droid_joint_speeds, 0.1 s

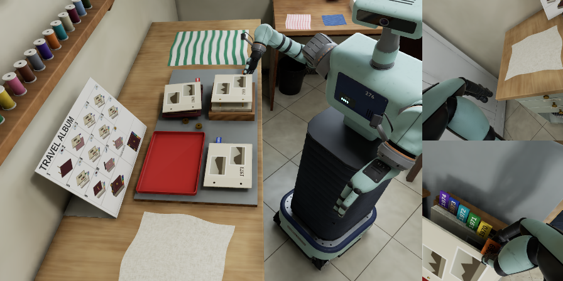R joints -32 27 70 132 -109 108 -77, 229 -454 1003, 88 47 0, 0 1 -100, 0, tips 14 39 102, 20 48 105, 6 48 104. L joints 104 83 -56 107 123 -109 85, 497 260 1205, 0 0 -100, -100 0 0, 81, tips 13 10 103, 18 -89 104, 3 -90 105. Torso joints 223. Base. Camera 903 391 1798, -32 -58 -75, -82 56 -8

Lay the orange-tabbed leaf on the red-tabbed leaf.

[-0.01, 0.23, 0.17, 0.05, 0.03, 0.12, 0.21, 1.00, 0.000, 0.000, 0.000, 0.000, 0.000, 0.000, 0.000, 0.000, 0.000, 0.00, 0.00, 0.00, 0.00, 0.00, 0.00, 0.00, 0.00, 0.000, 0.000, 0.000, 0.000, 0.000, 0.000, 0.000, 0.000, 0.000, 0.001, 0.000, 0.000, 0.00]
